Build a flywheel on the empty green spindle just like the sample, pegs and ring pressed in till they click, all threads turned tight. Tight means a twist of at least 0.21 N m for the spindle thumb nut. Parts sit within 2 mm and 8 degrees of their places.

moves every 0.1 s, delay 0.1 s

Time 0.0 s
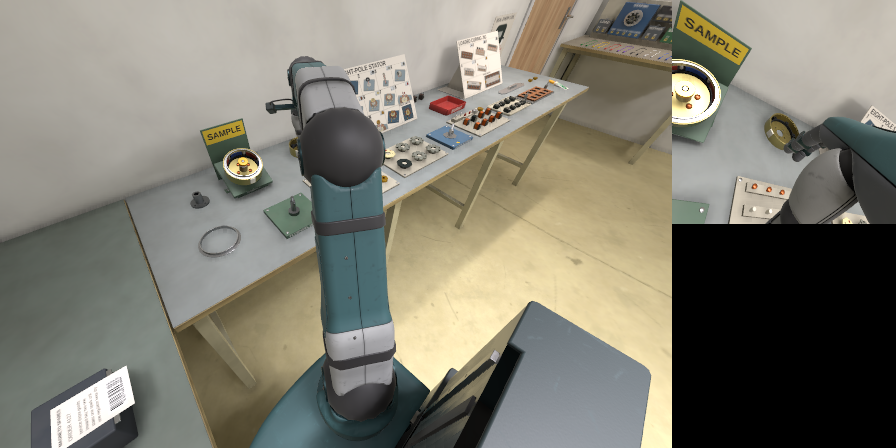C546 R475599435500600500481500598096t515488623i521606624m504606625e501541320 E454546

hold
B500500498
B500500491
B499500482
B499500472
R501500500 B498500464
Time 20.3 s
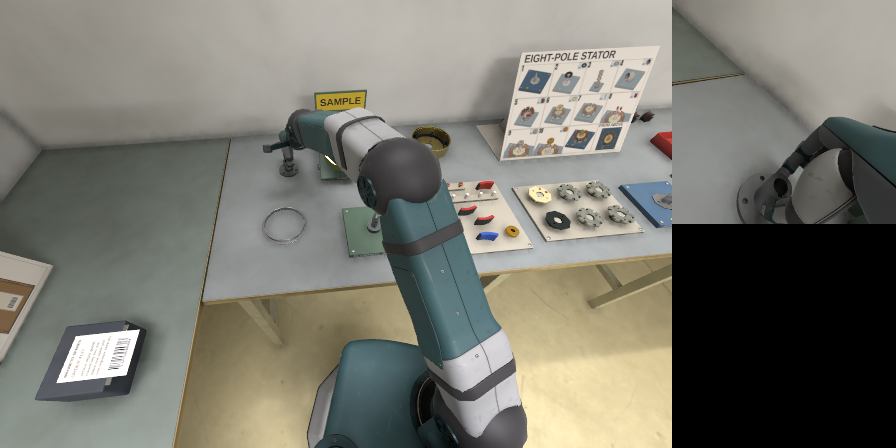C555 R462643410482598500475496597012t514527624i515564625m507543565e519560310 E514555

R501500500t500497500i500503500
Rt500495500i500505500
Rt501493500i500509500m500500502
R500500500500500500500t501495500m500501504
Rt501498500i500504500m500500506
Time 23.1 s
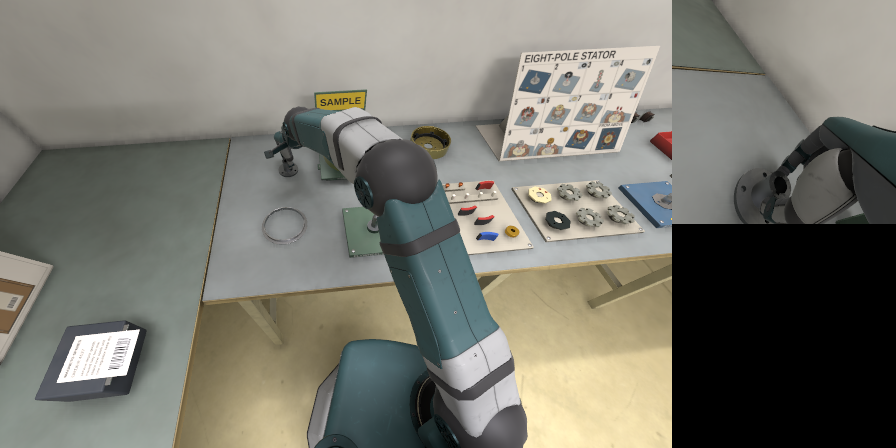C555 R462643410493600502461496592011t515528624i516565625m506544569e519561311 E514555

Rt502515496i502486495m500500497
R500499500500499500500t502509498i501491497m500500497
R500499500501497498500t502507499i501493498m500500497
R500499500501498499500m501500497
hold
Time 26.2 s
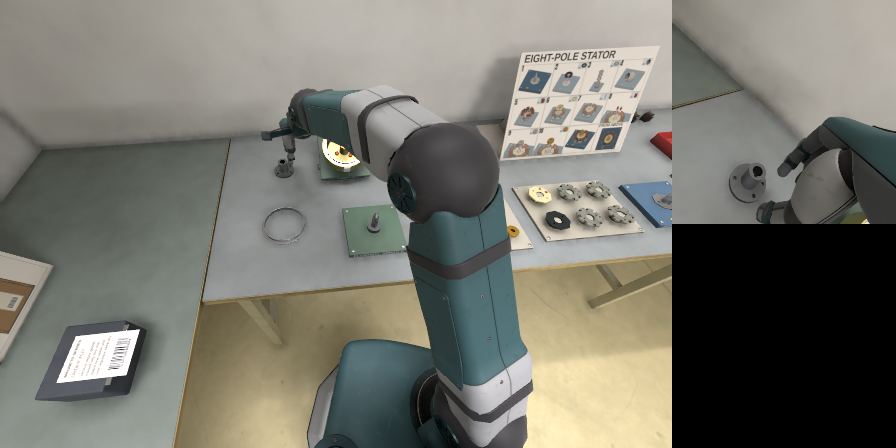C555 R466626403483599499474496596026t515519624i515576626m506543574e524550301 E514555

R495519525500504503500
R498521513t500499500
R500518505
R501510501
hold
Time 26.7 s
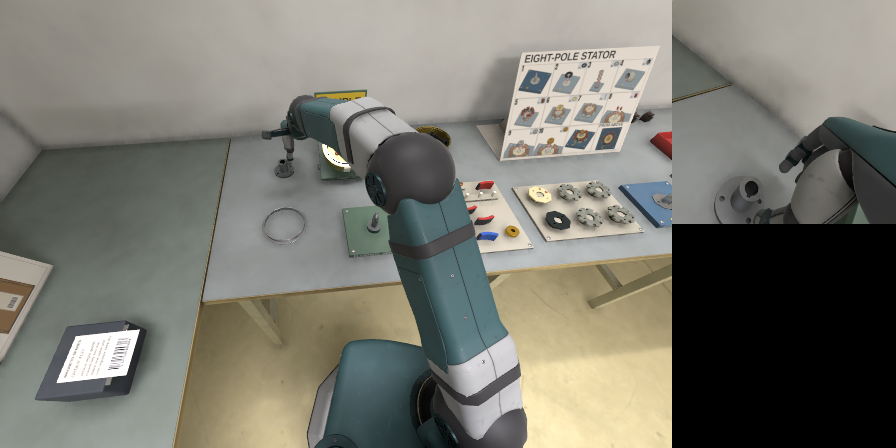C555 R464635410481598500477496597030t515516624i515578626m506543574e521557308 E514555

R500500500
hold
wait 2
R492507498500498500500t500502500i500496499
R484515497500497499500t501507500i501491499m500500498
R486519498500497499500t500503500i500496499m500501500
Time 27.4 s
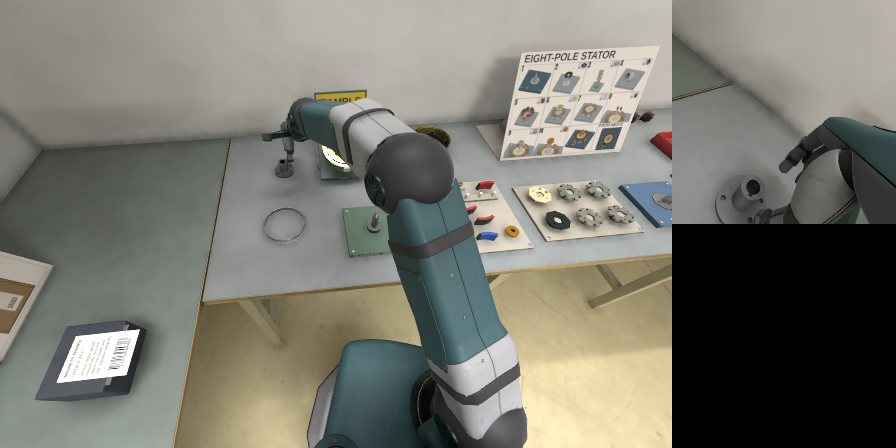C555 R462637409481598500476496597028t515517624i515576625m506543574e519559309 E514555

R493517499t501508499i501493499m500500498
R498509499t500504500i500497500m500500501
hold
R500500500t499502501i499498501
Rt499503500i499497500
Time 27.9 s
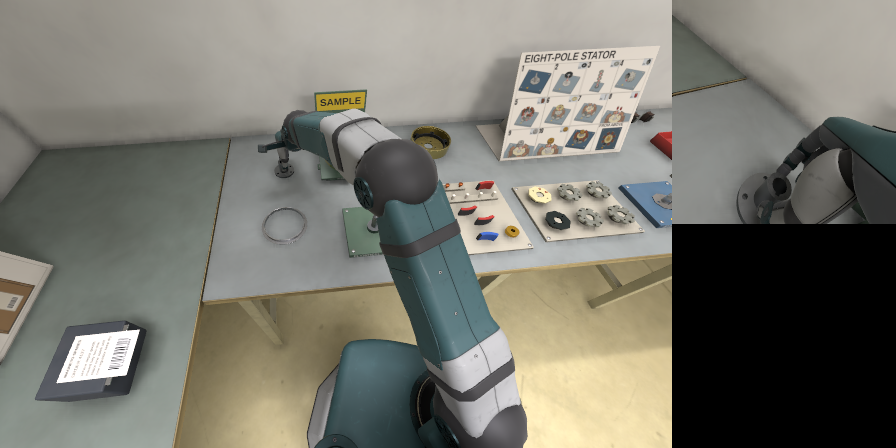C555 R459643409482598499474496596017t516524624i516569625m506543574e518560310 E514555

Rt500504500i500496500
Rt500501500i500495500
Rt500499500
Rt500505499i500497499
Rt501512497i502491497m500500497
Rt502519495i503485495
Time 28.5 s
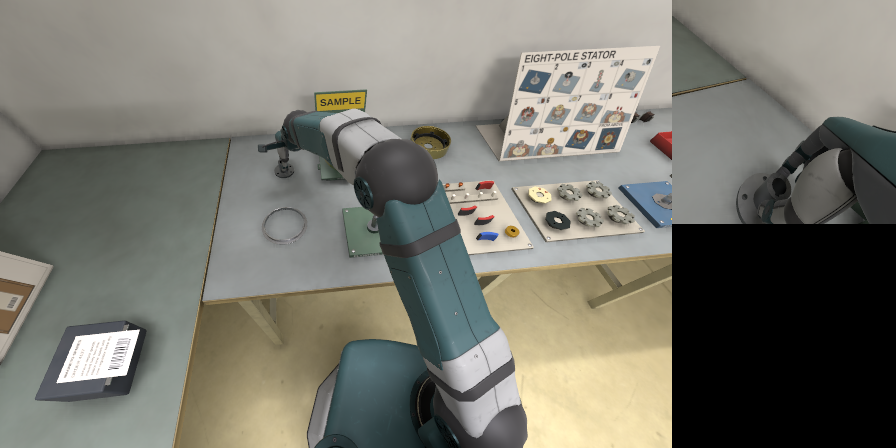C555 R459643409482598499474496596014t515526624i515565625m506543574e518561310 E514555

Rt502519495i503484495m500500497
Ri502484495m500500497
R500499500501496497500m500500497
R499499500502493494500i502483494m500500497
Rm500500497
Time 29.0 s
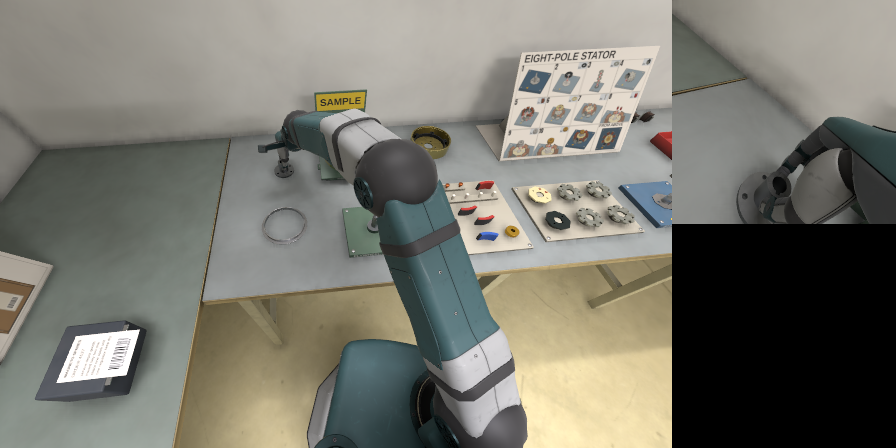C555 R459643409485599499470496595011t515528624i516565625m507544569e518561310 E514555

hold
R500500499500501501500m500500497
hold
R500500500500500500500m500500497
hold
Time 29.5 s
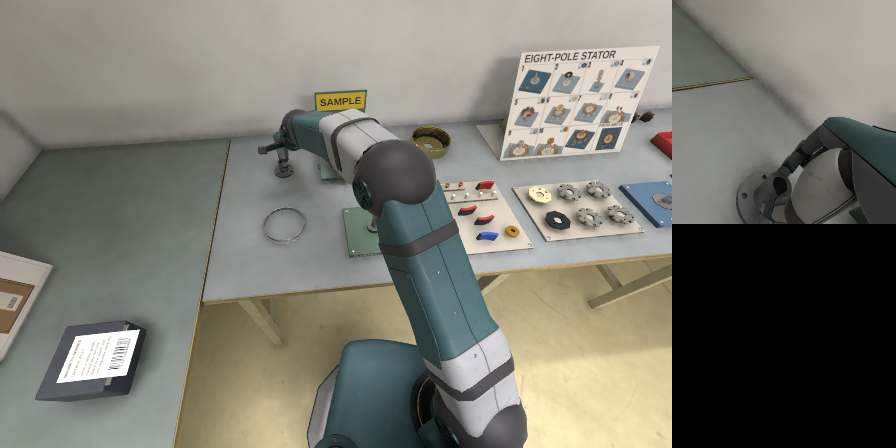C555 R459643409486599500468496595011t515528624i516564625m507544564e518561310 E514555

hold
Ri502484495m500501499
R501500500500501501500
R502500500499506505500
R502500500498510508500
hold
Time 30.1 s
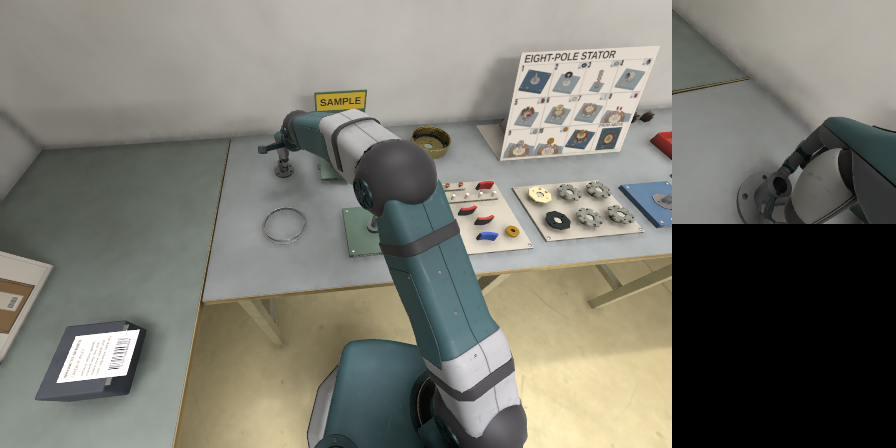C555 R459643409480598499476496597012t515528624i515564625m507545563e518560310 E514555

R501500500500501501500
R500500500500499499500
hold
hold
R501486499
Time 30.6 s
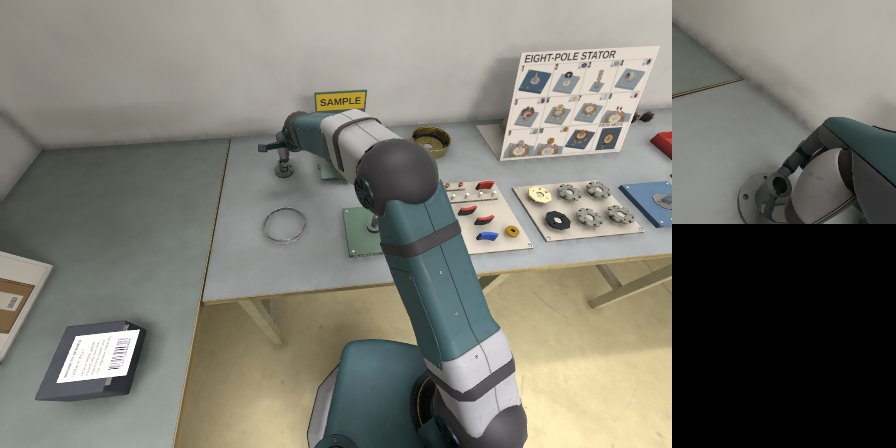C555 R459643409480598499476496597012t515528624i515564625m507545563e518560310 E514555

R502473495
R508468482
R513471468500499500500
R518475459
R521479455
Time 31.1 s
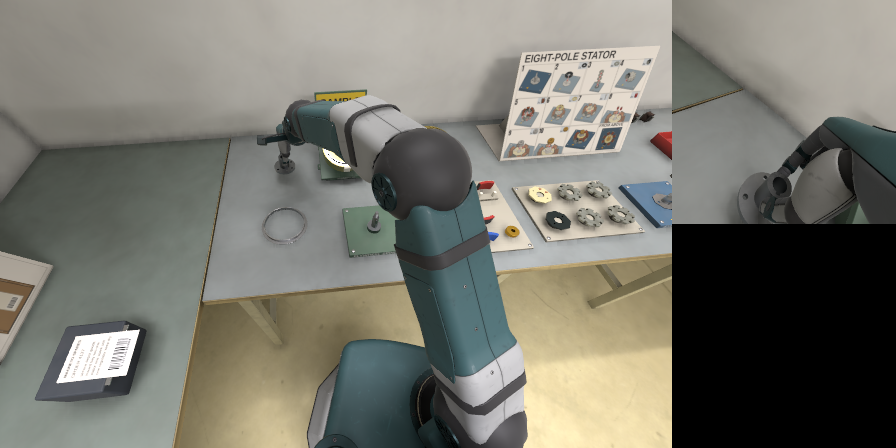C555 R464630398480598500476495597012t515528624i515564625m507545563e524548298 E514555

R524483454
R527485455
R531486458499501500500
R534487460499502500500
R538488462499503500500
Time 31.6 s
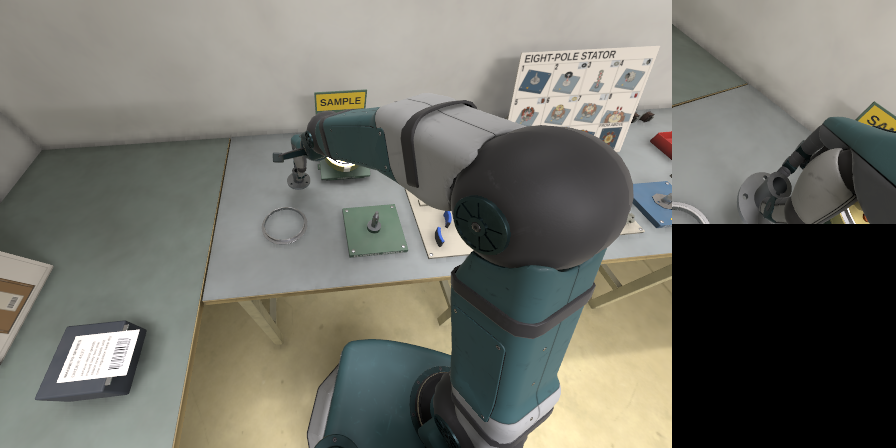C555 R479622375479598500477495597012t515528624i515564625m507545563e536534277 E514555

R540489465499504499500
R544490469499506499500
R546491472499507500500
R549492476499508500500
R551494479499509499500
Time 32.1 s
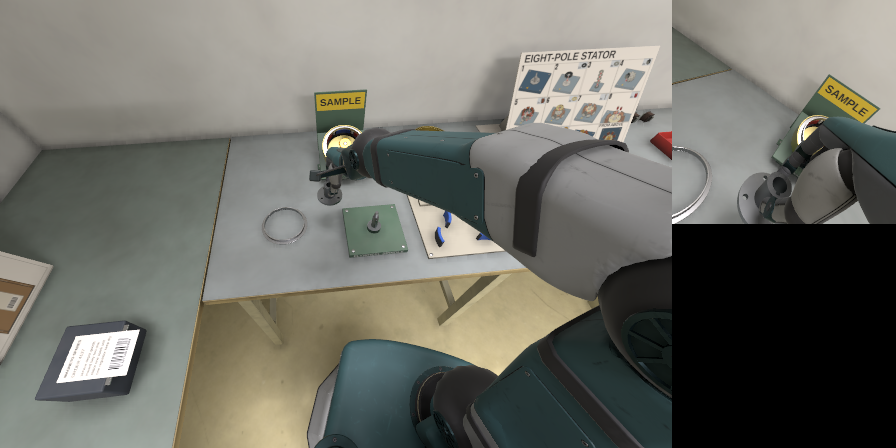C555 R501617359479598502488495599012t515528624i515564625m507545563e548529256 E514555

R553497483499511499500
R552500486499512499500
R542505490500509499500
R529509494500506499500
R516508498500504499500
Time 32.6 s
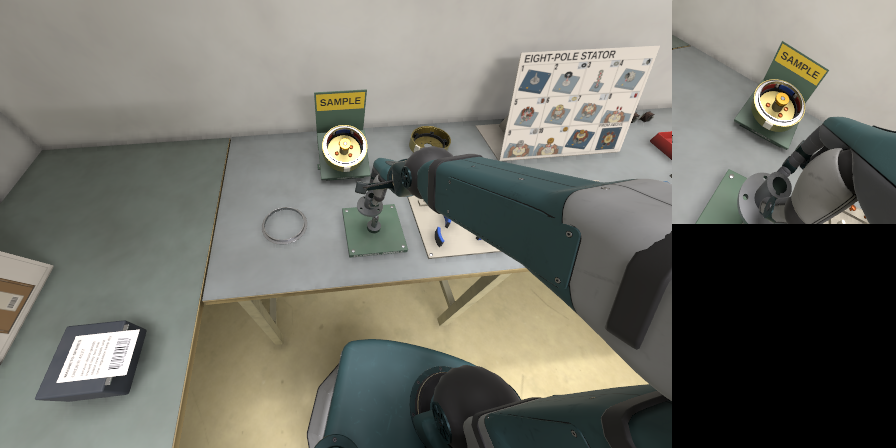C555 R523619352480598505505495600012t515528624i515564625m507545563e551529243 E514555

R508504500
hold
hold
hold
hold
R501507500499499499500
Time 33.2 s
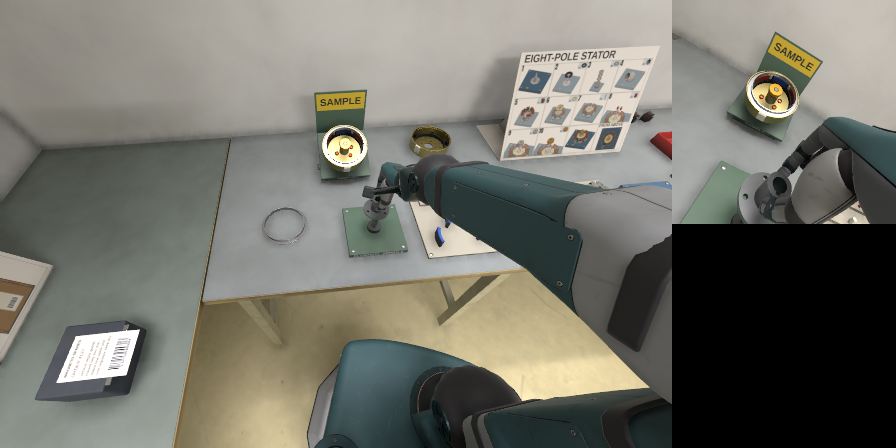C555 R525620352481598506506496600012t515528624i515564625m507545563e551529243 E514555

R501514500499498498500
R501517500
R501514500
R500512499
R500510500
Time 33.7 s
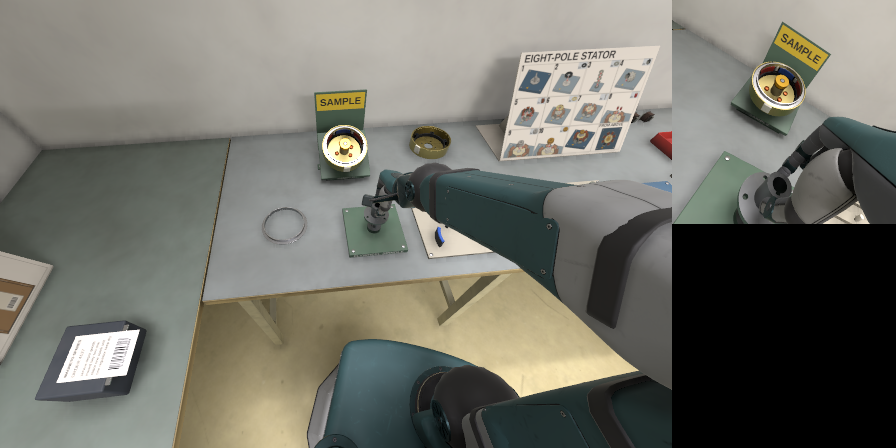C555 R525627352482598504505496600012t515528624i515564625m507545563e550529248 E514555

R500509500
R500509500
R500510500
R500511500
R500512500
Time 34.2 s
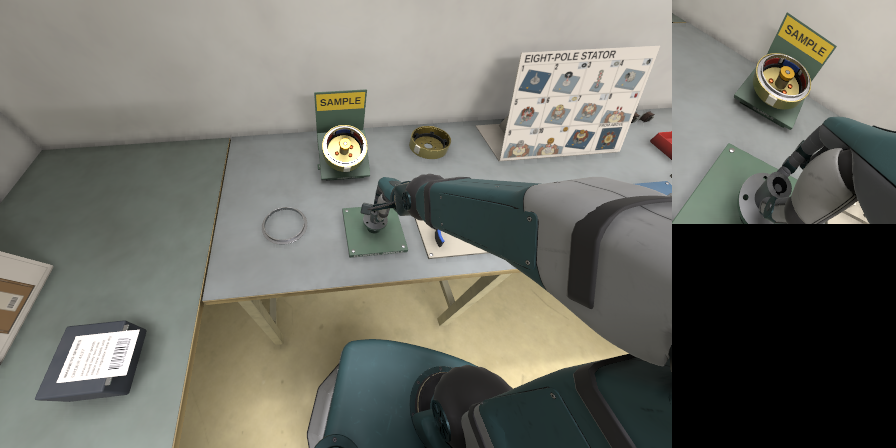C555 R525633352482598504505496600012t515528624i515564625m507545563e549529252 E514555

R500512500
R500507500
R500503500
hold
hold
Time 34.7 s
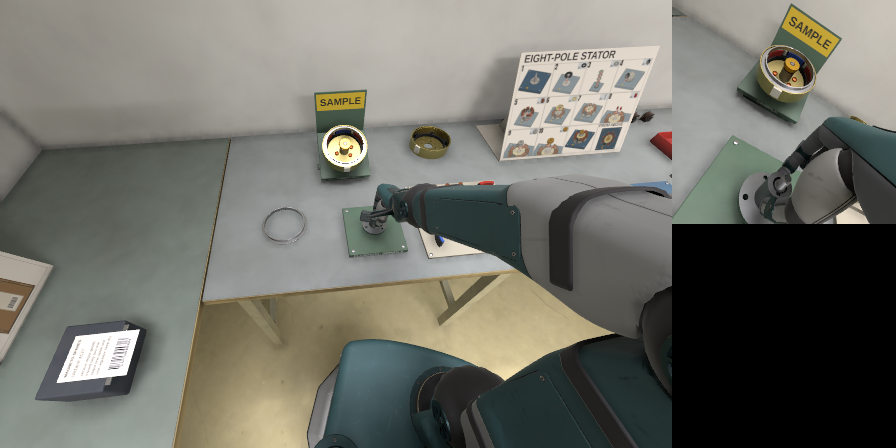C555 R525636352482598504505496600013t515527624i515565625m507545563e548529255 E514555

Rt501509498i501491498
Rt500501500i500499500
Rt500498500i500502500
R500501500t500496500i500504500
Rt500491500i500509500m500500502
Ri500509500m500499506
Ri500506500m500500507
Rt500498500m500500506
Rm500500506
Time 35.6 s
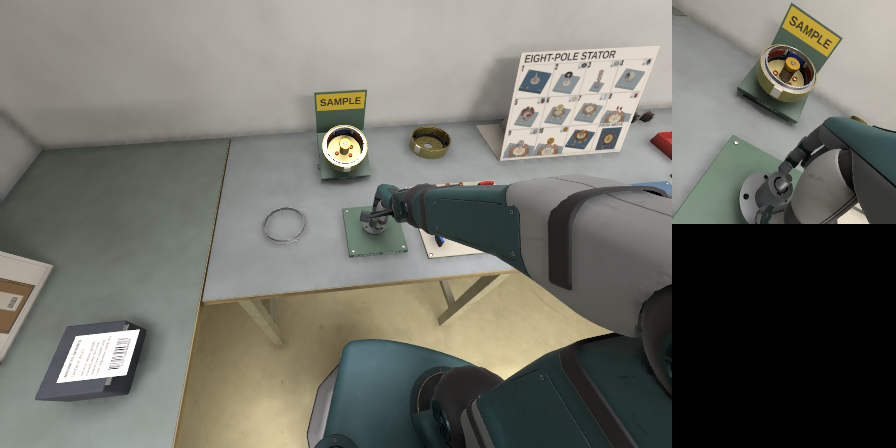C555 R525637352482598504505496600027t514518624i515575625m507544569e548529255 E514555

hold
R500492500
R500479500t501501500
R500471500
R500471500
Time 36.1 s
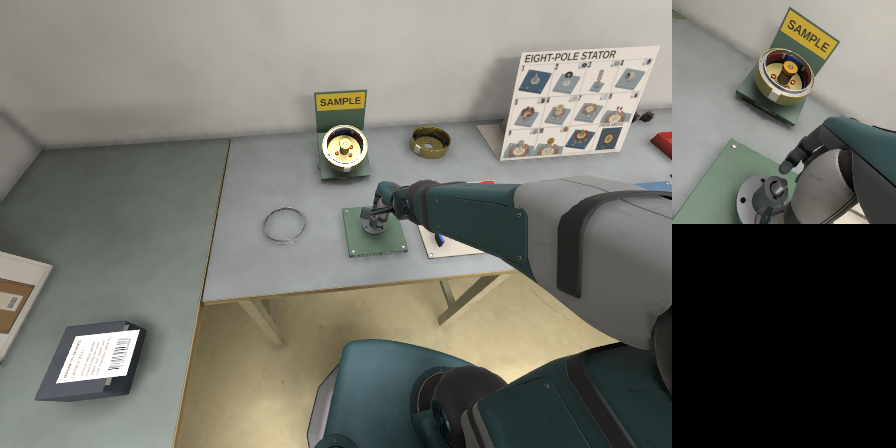C555 R525631352482598505505496600027t515518624i515575625m507544574e549529250 E514555

R500479500
hold
R500498500
hold
hold
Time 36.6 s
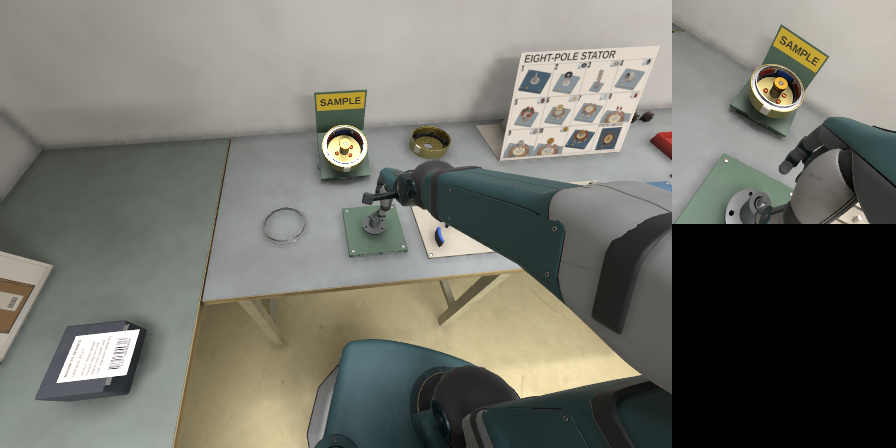C555 R525624352482598504505496600026t515518624i515575625m507544574e550529246 E514555

Rt500498500i500503500m499500501
Rt500486501i501517498m499504513
Rt500466496i503537492m498525534
Rt498456488i505544486m498564538
Rt499463485i505537484m499578521
Rt499476485i504521488m500559502
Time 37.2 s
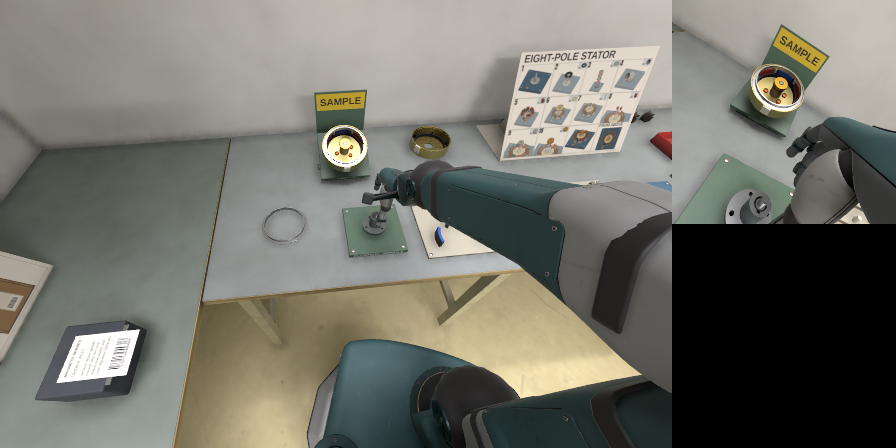C555 R525624352482598504505496600096t514481619i518615616m504583615e550529246 E514555

Rt501488490
Rm500512495
hold
R506500507500501499500t501507507i500488510m500491509
R515501519500503499500t500512510
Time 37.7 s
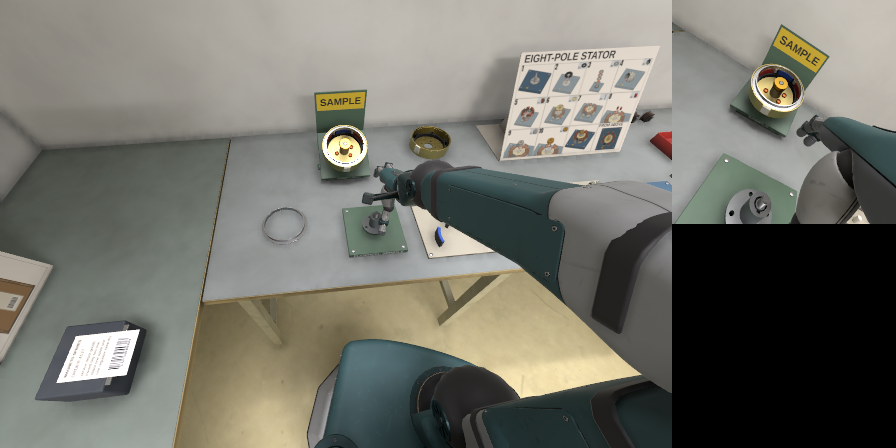C555 R525624352482598504505496600096t515464607i521629607m504630609e550529247 E514555

R524502530500505498500t500512509i500487510m500487510
R530502538500506497500t500509505i500486509m500487508
R533502542499506497500t500506503i500487508m500487507
R534502544499505497500i500485506m500487505
R534502544500504497500t500503502i500485503m500488502
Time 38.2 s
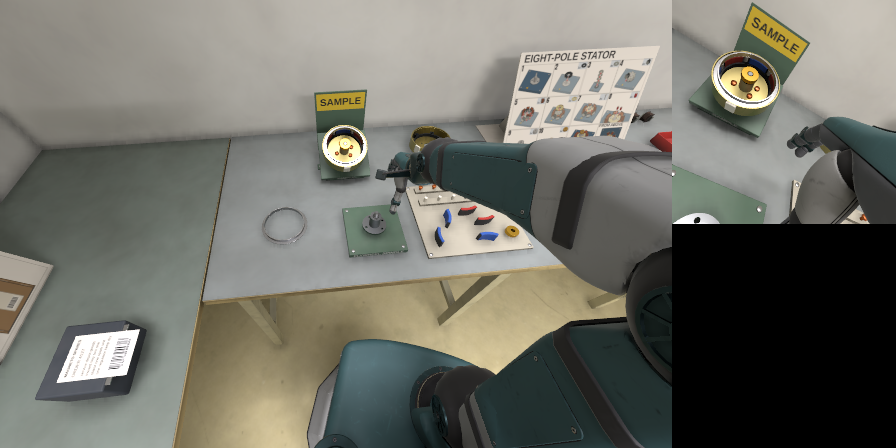C555 R538625370486599504513498599096t515479618i521608623m504608624e549530265 E514555

R534502544500504497500t500504502i500488501m500488500
R533503545500503497500t500508504m500495500
R532503546500502497500t500510504m500495500
R531502546500502497500t500511504m500497500
R530502546500501497500t500510502
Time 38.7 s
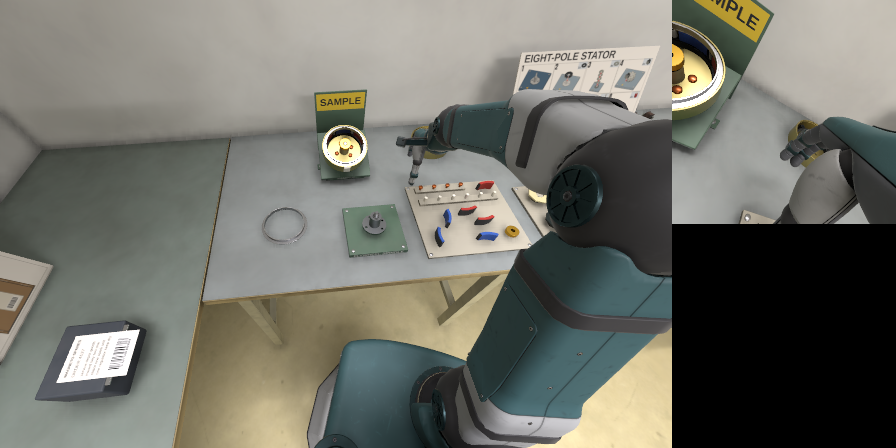C555 R555627394492600503519499598091t515489623i521593625m504595625e552537286 E514555

R529503547500500497500t500508501
R528503548499500497500t500506500
R528502548499500497500t500501500
R526502549t500505501i500497500m500498500
R525504548500499497500t500502500i500501500m499500500
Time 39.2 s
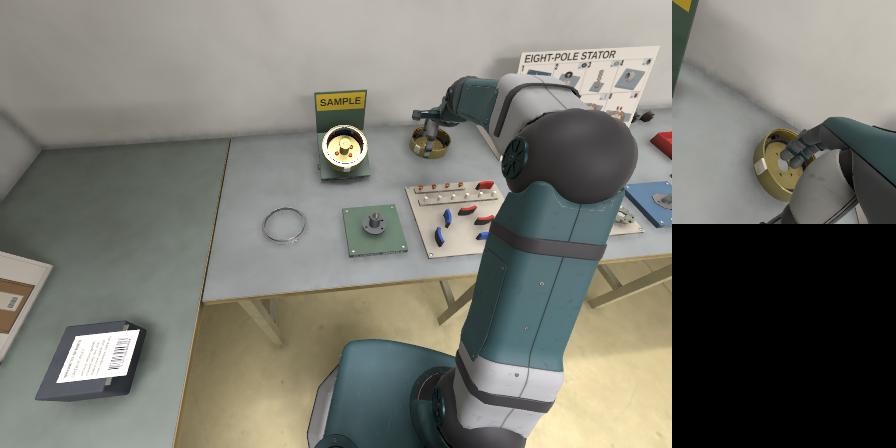C555 R569628419496600500519501598080t515498624i521593625m504593625e558551308 E514555

R523506547i500501500m499500500
R518511539500499498500m500501500
R512518525
R506517512
R503509504
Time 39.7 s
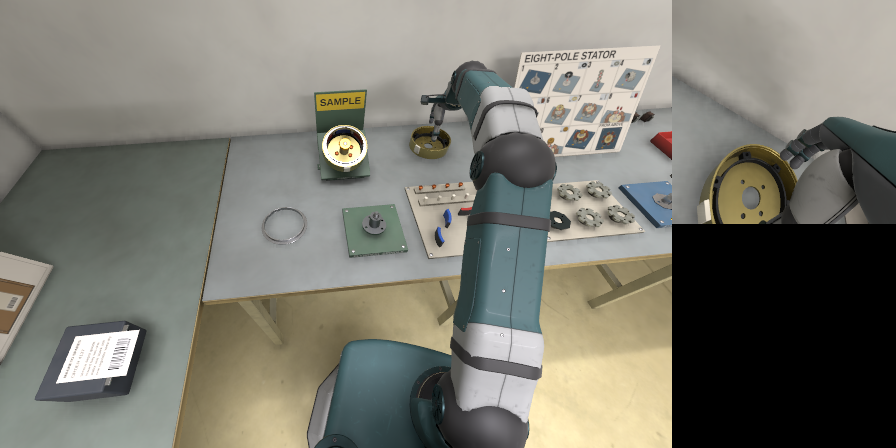C555 R578634437499600499518502598078t515501624i521593625m504593625e562569323 E514555

hold
R500500500
hold
hold
R500509500
R499518501
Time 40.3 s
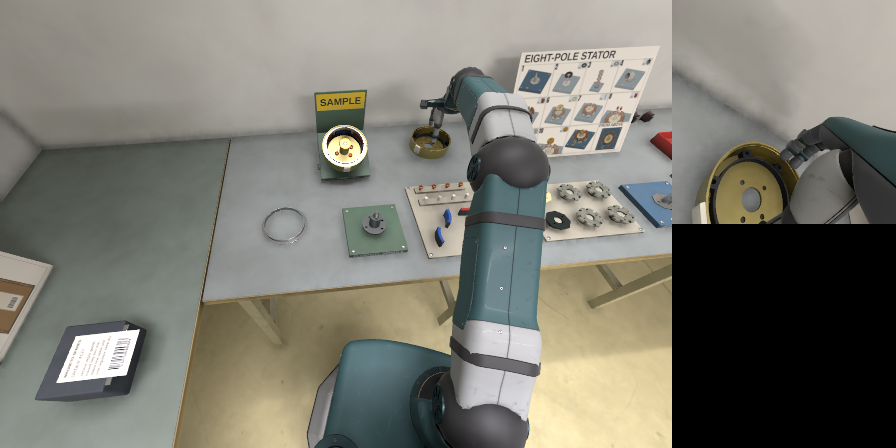C555 R579636438500600500518500598078t515501624i521593625m504593625e562570323 E514555

R499522501
R499519501t500496500i500504500m500504500
R500512500
Rt500494500i500505500m500505500
R500501500i500503500m500506500
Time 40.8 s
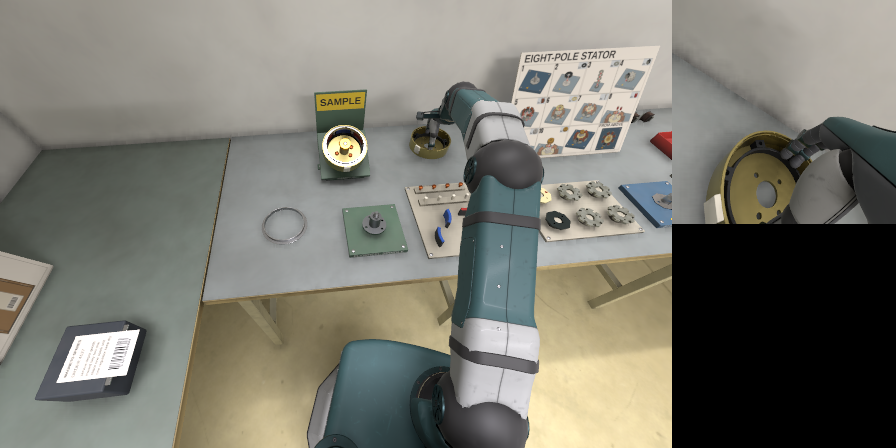C555 R578644438500600500518500598083t515498625i521597625m504595625e562572325 E514555

R500501500499499500500t500493499i500504500m500509500
Rt500492498i500504499m500511499
Rt500488497i500504499m500513499
R499501499499500500500t500485496i500504499m500516498
R499501497t500484496i500502500m500517498
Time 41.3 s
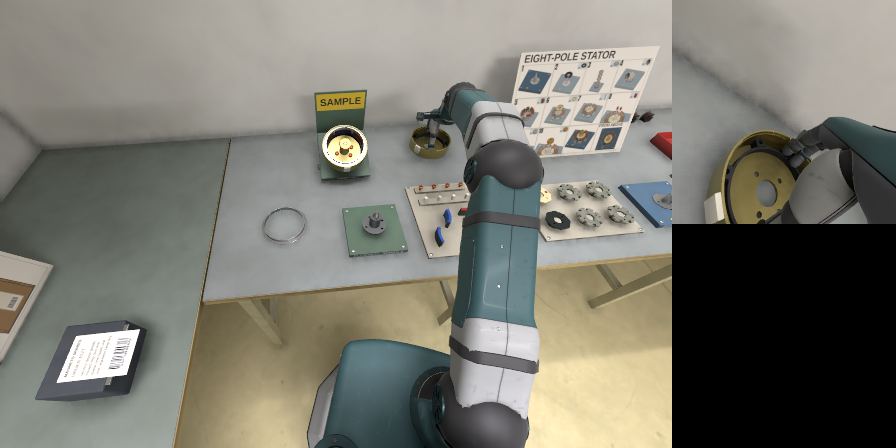C555 R578644438500600499517501598087t516498625i521603625m504597626e562572325 E514555

R499502497498500500500t500478493i500504498m500522495
R499502496t500477492i500502499
R498503496497500501500t500470488i500506497m499526492
R498503496i500503499m498524494
R498503496496500501500t502462483i500511495m498531488
